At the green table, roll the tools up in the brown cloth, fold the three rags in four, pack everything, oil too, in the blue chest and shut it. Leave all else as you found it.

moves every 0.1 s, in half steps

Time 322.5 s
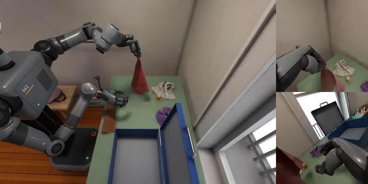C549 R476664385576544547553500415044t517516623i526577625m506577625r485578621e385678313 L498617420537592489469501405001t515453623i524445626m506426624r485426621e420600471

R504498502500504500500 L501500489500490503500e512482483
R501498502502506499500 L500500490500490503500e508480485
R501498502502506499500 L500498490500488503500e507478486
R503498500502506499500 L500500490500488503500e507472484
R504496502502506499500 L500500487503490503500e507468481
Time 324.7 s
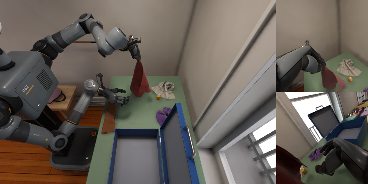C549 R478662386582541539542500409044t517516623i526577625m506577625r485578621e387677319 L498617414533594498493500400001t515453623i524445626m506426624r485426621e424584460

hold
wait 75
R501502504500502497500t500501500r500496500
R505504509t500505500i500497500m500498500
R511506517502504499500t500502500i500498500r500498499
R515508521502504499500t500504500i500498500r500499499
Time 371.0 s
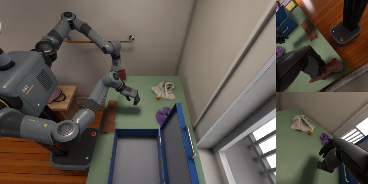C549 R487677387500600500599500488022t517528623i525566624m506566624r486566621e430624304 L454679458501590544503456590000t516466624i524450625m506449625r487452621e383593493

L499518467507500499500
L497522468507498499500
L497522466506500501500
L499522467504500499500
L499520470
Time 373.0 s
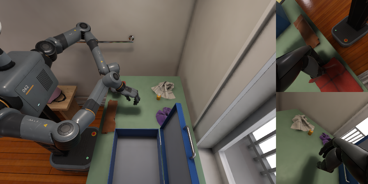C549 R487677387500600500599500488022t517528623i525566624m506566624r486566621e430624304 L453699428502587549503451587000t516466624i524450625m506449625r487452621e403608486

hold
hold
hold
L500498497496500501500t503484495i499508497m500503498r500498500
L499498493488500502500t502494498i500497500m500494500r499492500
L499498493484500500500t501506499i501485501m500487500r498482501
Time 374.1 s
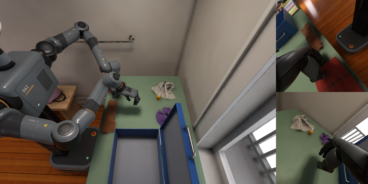C549 R488677387500600501599500488022t517528623i525566624m506566624r486566621e430624304 L453699425501595532504468595030t517477623i526430625m506430624r485430621e399607488

L499500496486500502500
L499500496487500500500
L500500497
L500500500497500500500
hold
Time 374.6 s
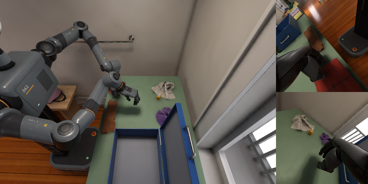C549 R487677387500600501599500488022t517528623i525566624m506566624r486566621e430624304 L452699424501597525504475597030t517476623i526430625m506430625r485430621e397606489

L500500500
hold
L499500496497500500500
L500500490496500501500e502496499
Re500500500 L499498483493500501500e506496498
L499496477489500499500
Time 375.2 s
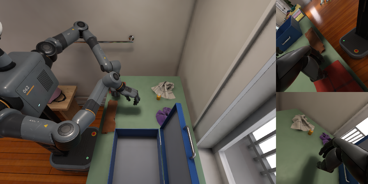C549 R488677387500600501599500488022t517528623i525566624m506566624r486566621e430625304 L452699421501598520504480598030t517476623i526430625m506430625r485430621e398606489

L499496477484500500500
L499494480483498501500
L507472489479494499500
L512454498476488499500
L515448503482484500500
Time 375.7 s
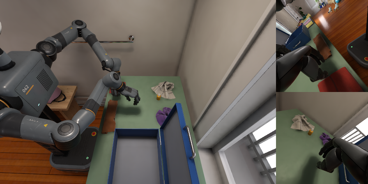C549 R488677387500600501599500488022t517528623i525566624m506566624r486566621e430624304 L454692417500600502497498600030t517476623i526430625m506430625r485430621e395605490

L519452505490480500500
L523460509497476500500
L526468515500474500500
L528472524500474500500
L528472531500474500500
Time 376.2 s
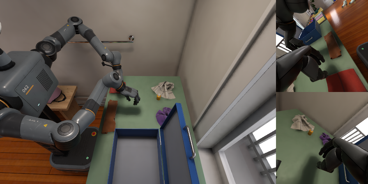C549 R488677387500600501599500488022t517528623i525566624m506566624r486566621e430624304 L461683422500600500475500597030t517476623i526430625m506430625r485430621e390600492

L531474534500472500500
L532478536500470500500
L532482536500470500500
L532486536500470500500
L534490534500470500500
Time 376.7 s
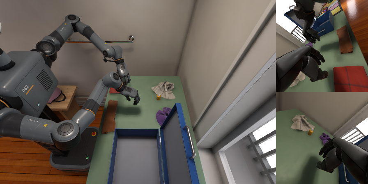C549 R487677387500600501599500488022t517528623i525566624m506566624r486566621e430624304 L470678431500600500449500586030t517476623i526430625m506430625r485430621e387597493

L533492530500472500500
L535494526499472498500
L534498522499472498500
L531500518499472498500
L532500517500472497500
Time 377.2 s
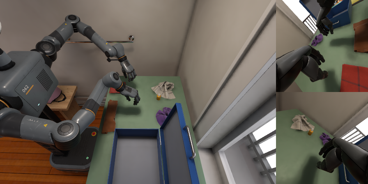C549 R487677387500600501599500488022t517528623i525566624m506566624r486566621e430624304 L479677437500600499428501570030t517476623i526430625m506430625r485430621e387597493

L532500517500472497500
L534500516497474497500e510500497
L534500516496474495500
L536498515498472494500
L534500513499472496500
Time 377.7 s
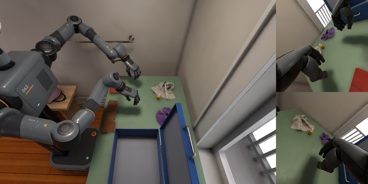C549 R487677387500600501599500488022t517528623i525566624m506566624r486566621e430624304 L488677442503600498413504549030t517476623i526430625m506430625r485430621e389598492

L534500513498474494500
L530498511498476494500
L528498508499480496500
L522500505499484496500
L517500504499488496500
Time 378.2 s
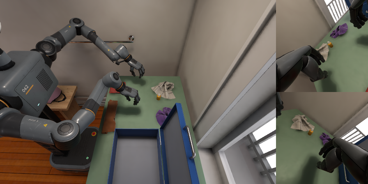C549 R487677387500600501599500488022t517528623i525566624m506566624r486566621e430624304 L496677444508600497406508532030t517476623i526430625m506430625r485430621e392602492

L510500502499492498500
L506500501500494500500
L503500500
hold
hold
L504500499
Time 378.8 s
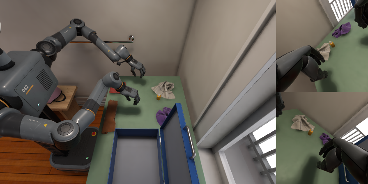C549 R487677387500600501599500488022t517528623i525566624m506566624r486566621e430624304 L497677444508600498405508529030t517476623i526430625m506430625r485430621e393603491

L510502497
L520504493
L529508491501500502500
L538510489501500504500
L542514488501500504500
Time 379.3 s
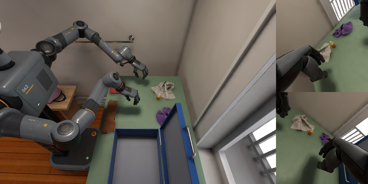C549 R487677387500600500599500488022t517528623i525566624m506566624r486566621e430624304 L503679443506600498404506529030t517476623i526430625m506430625r485430621e399606489

L544514487
L542516488501500502500
L544516490501500502500
L544518490e538514471
L544518490
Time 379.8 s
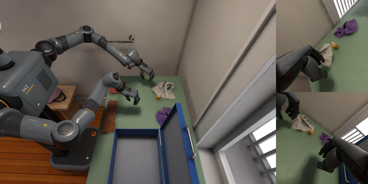C549 R487677387500600500599500488022t517528623i525566624m506566624r486566621e430624304 L515684439504600498404504529030t517476623i526430625m506430625r485430621e410611481

L546516490
L548520492
L549520490
L545522491
L536526493
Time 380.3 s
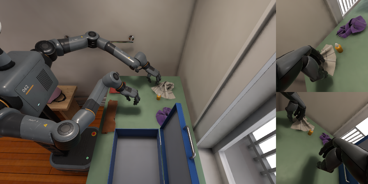C549 R488677387500600500599500488022t517528623i525566624m506566624r486566621e430624304 L527689437504600499404504529030t517476623i526430625m506430625r485430621e420617471

L520532496
L507536499
L501538502
L500536500
L500526500
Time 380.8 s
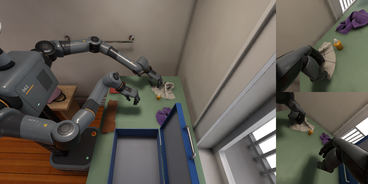C549 R487677387500600500599500488022t517528623i525566624m506566624r486566621e430624304 L530698437504600499404504529030t517476623i526430625m506430625r485430621e423622466

L500518500
L500508500501500502500
hold
L500498500
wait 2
L500502500
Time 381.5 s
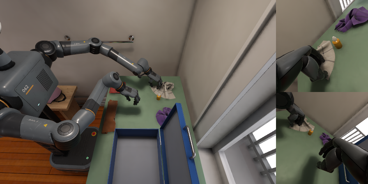C549 R487677387500600501599500488022t517528623i525566624m506566624r486566621e430624304 L530701437504600499404504529030t517476623i526430625m506430625r485430621e423624465

L500504500
L500506500
L500506500
L500506500
L500506500
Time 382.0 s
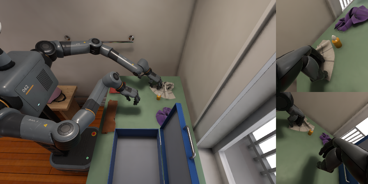C549 R487677387500600501599500488022t517528623i525566624m506566624r486566621e430624304 L530702437504600499404504529030t517476623i526430625m506430625r485430621e423625464

L499506498
L499506498
L500506500
L500508500
hold
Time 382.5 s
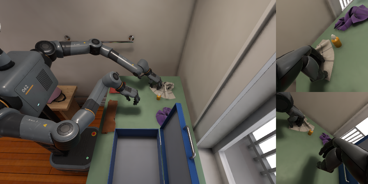C549 R487677387500600501599500488022t517528623i525566624m506566624r486566621e430624304 L530703437504600499404504529030t516476623i526430625m506430625r485430621e423625464

Lt501500500
L500508500
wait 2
Li500501500r500501500
Lt501496501i499506500m500505500r500505500
Lt501496500
Lt501495500i499506500m500505500r500505500
Lt501494500i499506500m500505500r500505500
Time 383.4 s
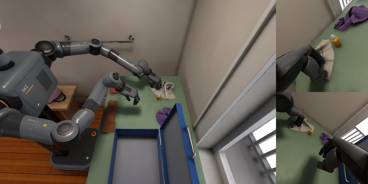C549 R487677387500600501599500488022t517528623i525566624m506566624r486566621e430624304 L530703437503600499404503529021t516474624i525436625m506435625r486435621e423625464

Li499506500m500505500r500505500
Lt500495500i499506500m500505500r500505500
Lt500494500i499507500m500505500r500505500
Lt500494500i499507500m500505500r500505500
Lt500494500i499507499m500505500r500506500
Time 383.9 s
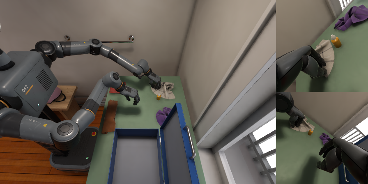C549 R487677387500600501599500488022t517528623i525566624m506566624r486566621e430624304 L530703436504600499404504529005t516467624i524446626m506443625r487443621e423625464

Lt501494500i499507499m500505500r501506500
Lt501493500m500505500r501506500
Lt501493500m500505500r501506500
Lt500493499m500506499
Lt500492499i500501500m500502500
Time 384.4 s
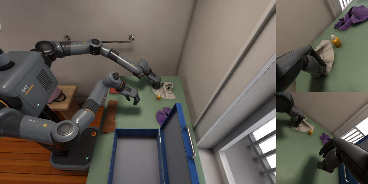C549 R487677387500600501599500488022t517528623i525566624m506566624r486566621e430624304 L530703436504600499404504529000t516461625i524452624m506451625r487452622e423625464

L501510502t501489497i500504499m500502499
Lt502484494i499508497m500503498
Lt503480492i499511495m500505497
hold
hold
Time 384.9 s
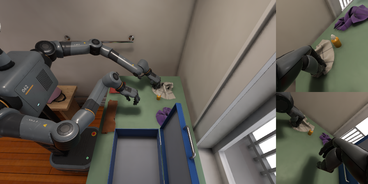C549 R487677387500600501599500488022t517528623i525566624m506566624r486566621e430624304 L530703436504600499404504529000t515458624i524451624m506451624r487452621e423625464

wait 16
Rt500496500i500504500m500504500r500504500 L500506503
R502500499503500500500t500490500i501509500m500510500r499510500 L500502503
R502500499503502500500t500489500i501511500m500511500r499511500 L499496506
R500498497504502499500 L501490507
R499496498506502501500 L499482506
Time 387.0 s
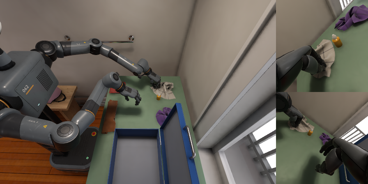C549 R488677387500600503599500487044t517517623i526577625m506577624r485577621e429625303 L530702437503600499404504529000t515458624i524451624m506451625r487452621e423625464

R497496497507504499500 L498474507
R496496495509504498500 L498468510
R496494495510504497500 L496464511
R499492496512506498500 L496460511
R498494494512506498500 L496456514t502499500i500499500m500499500r500496500
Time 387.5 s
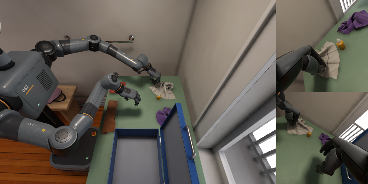C549 R487675386502599512598500482045t517516623i526578625m506578624r485578621e428626300 L530693440504600499404504529000t515458624i524450624m506450625r487452621e421621468

R498494494513506497500 L494454515
R496494495513506497500 L492452515498498501500
R495494494514508498500 L491450518499496498500t501497499
R493494495514508498500 L490452519499496498500t501498499
R495494497513508497500 L490454519499496498500e485470520
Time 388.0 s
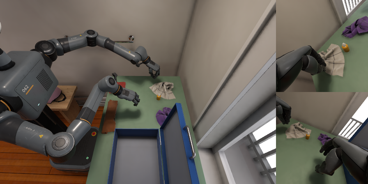C549 R486673385505597524597501476045t517516623i526578625m506578624r485578621e426629294 L527680445505600498404505527000t516459624i524448625m506449625r487448621e417615474

R496494495512508495500 L488452517499496498500t501497499
R496494493513508494500 L487452516499494498500i500502499
R493494495515508496500 L484452516499492498500
R495494497513508497500e493504485 L485454513500492500500
R495494497513508497500 L486452512502494499500t501496499
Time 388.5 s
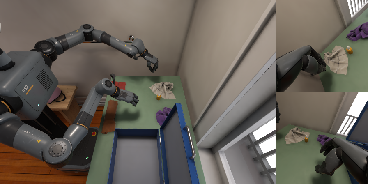C549 R485672384511593535595500469045t517516623i526578625m506578624r485578621e424632290 L524667449506600498402506520000t516459624i524448625m506449625r487448621e412607480

R495494497512508495500 L486452509500494497500t501497499
R493496495512508495500 L484452506499492498500
R493496495512508495500 L483452501498490501500
R493494495512508495500 L483450501498490501500
R492494496512508495500 L482448500498490501500
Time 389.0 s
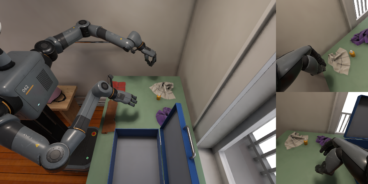C549 R483670383518588545592500462045t517516623i526578625m506578624r485578621e421635287 L520654450507600498401507512000t516458624i524448625m506449625r487448621e407602483

R492496496512508495500 L480446501497488500500
R492496496513508494500 L480446501496486501500
R492496496513510494500 L478448502496486501500i500501500
R492496496511510494500 L479448499496486501500
R490496498511508494500 L477452501496486501500
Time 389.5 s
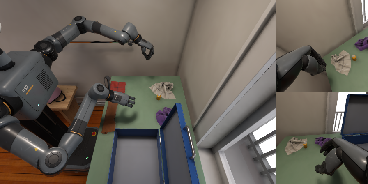C549 R481668383527581552589500454045t517516623i526578625m506578624r485578621e418639284 L514640450507600495400507499000t516458624i524448625m506449625r487448621e402597486

R490496498511508494500 L477454501494484499500e480474507
R492496496511510494500 L478458502494484499500e485478504
R490496498511510494500 L480462501496484501500
R490498498511510494500 L480470498496484501500
R492496499512510493500 L479472494494484499500
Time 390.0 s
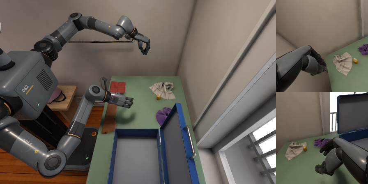C549 R479667382536574557585500447045t517516623i526578625m506578624r485578621e415644283 L509630450509599492402507484000t516458624i524448625m506449625r487448621e397592488

R490496498512508493500 L480474488496484501500
R489496499511508494500e493510498 L481474480494482502500
R489498499509510492500e494510499 L481476471494482502500
R490496498509510492500 L480480467494482502500
R490496498509510492500 L481482461495484504500
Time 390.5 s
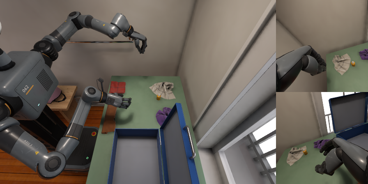C549 R477666382546565561580500440045t517516623i526578625m506578624r485578621e412647283 L504624443509599488406505467000t516458624i524448625m506449625r487448621e397590487

R492496499508508494500 L482484463495484504500
R490500500506508495500 L483488464494486502500
R493500501506508495500 L487492469496488501500t500498499
R493498501506506495500 L490494472497488503500
R494498499505504496500 L492496478497490503500
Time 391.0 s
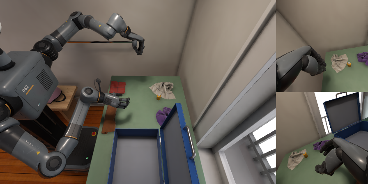C549 R475665382553559561576500434045t517516623i526578625m506578624r485578621e410651284 L500621435508599485410501456000t516459623i524448625m506449625r487448621e400590485

R497500500503504497500 L492496481497494503500t501497499
R497500500 L494498487498496501500t501496499m500501499
L496498493500496500500
L497500497500498500500
hold
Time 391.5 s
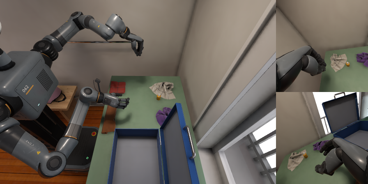C549 R475665382554558561575500433045t517516623i526578625m506578624r485578621e410652284 L499621432508598485412500453000t516458623i524448625m506449624r487448621e401590485

hold
hold
hold
Lt501497499
hold
hold
hold
hold
hold
hold
hold
hold
hold
hold
hold
hold
hold
Li500501499
hold
hold
hold
hold
hold
hold
hold
hold
hold
hold
hold
hold
hold
hold
hold
hold
hold
hold
Lt500497499
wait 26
L502504499t501500499i500499500m500498500r500498500
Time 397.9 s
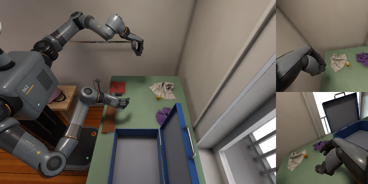C549 R475665382554558561575500433045t517516623i526578625m506578624r485578621e410652284 L499621432508598485412500453000t516458623i524447625m506449624r487448621e401590485

L503510500t500511500i501489501m500489501r499491500
L507522502501498502500t500522501i502477502m500482501r498479501e500498500
L508530504503498500500t500524500i502478500m500480500r498483500e506504498
L513540503503498500500m500485500r499491499e509510498
L517552504504498502500t500507500r499493499
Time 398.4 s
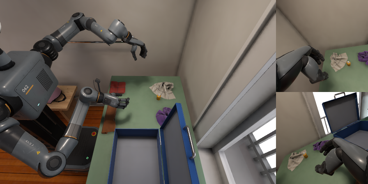C549 R475665382554558561575500433045t517516623i526578625m506578624r485578621e410651284 L501629433508599487412500452041t516483623i526424625m506426625r485429621e403591484

L519558507504498502500i500499500
L521562506504498502500
L522564505506496501500t501499500
L522562505i500501500
L524564506504498502500
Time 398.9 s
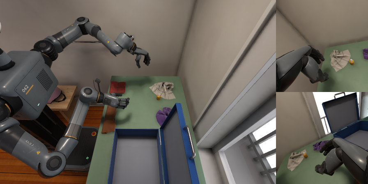C549 R475665382554558561575500433045t517516623i526578625m506578624r485578621e410651284 L507646435506599491414501450043t517483624i526424625m506424625r485424621e407597482

L524562506504498502500
L525562505504498502500
L525562505503498500500e520522486
L526560507504498499500e520518483
Re502500499 L526560507506500501500
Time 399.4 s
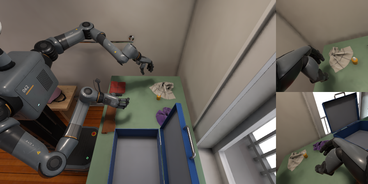C549 R475665382554558561575500433045t517516623i526578625m506578624r485578621e410652284 L514662437505600495414502448043t517483623i526424625m506424625r485424621e413603478

L528560505504500502500
L529560504
L532562504503500500500
L538558508504500502500
L540558508504500502500
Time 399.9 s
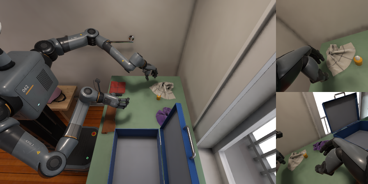C549 R475665382554558561575500433045t517516623i526578625m506578624r485578621e410651284 L523678438502600498414501449043t517483623i526424625m506424625r485424621e420611471

L539558506504498502500
L535558505504500502500
L529556504503500500500
L518554503
L508552501
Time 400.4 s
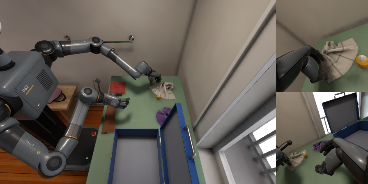C549 R475665382554558561575500433045t517516623i526578625m506578624r485578621e410651284 L530694439501600500414501448043t517483623i526424625m506424625r485424621e426620461

L503546500502500499500
L500536500
L500524500
L500514500
L500506500
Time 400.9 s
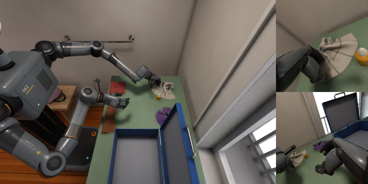C549 R475665382554558561575500433045t517516623i526578625m506578624r485578621e410651284 L530702439501600501414501448043t517483623i526424625m506424625r485424621e427625458

hold
hold
L500502500
L500504500
L500506500
L499508498
